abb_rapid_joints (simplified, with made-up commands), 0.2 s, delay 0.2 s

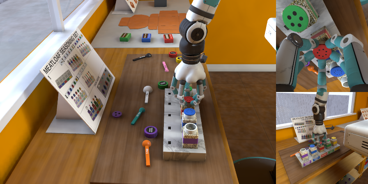R joints -16 31 126 0 23 -77, 455 112 119, 1 0 -100, -5 100 0, 30, tips 0 -23 145, 22 -7 144, 14 19 144, -14 19 144, -22 -7 144. Torso joints 757. Base. Camera 539 928 660, 10 -84 -53, -100 -9 -4
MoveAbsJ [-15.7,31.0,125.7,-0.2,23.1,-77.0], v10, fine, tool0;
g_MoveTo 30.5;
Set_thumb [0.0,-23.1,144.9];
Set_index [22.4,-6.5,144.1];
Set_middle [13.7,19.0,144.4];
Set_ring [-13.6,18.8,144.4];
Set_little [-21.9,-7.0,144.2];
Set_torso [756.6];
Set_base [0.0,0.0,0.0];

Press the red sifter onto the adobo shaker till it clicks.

MoveAbsJ [-15.7,30.8,126.0,0.1,23.3,-77.2], v10, fine, tool0;
g_MoveTo 15.8;
Set_thumb [0.0,1.8,130.0];
Set_index [-10.6,3.9,121.6];
Set_middle [-6.3,-9.0,121.7];
Set_ring [7.0,-9.5,120.8];
Set_little [11.5,3.5,120.8];
Set_torso [754.9];
Set_base [-0.1,0.1,0.0];
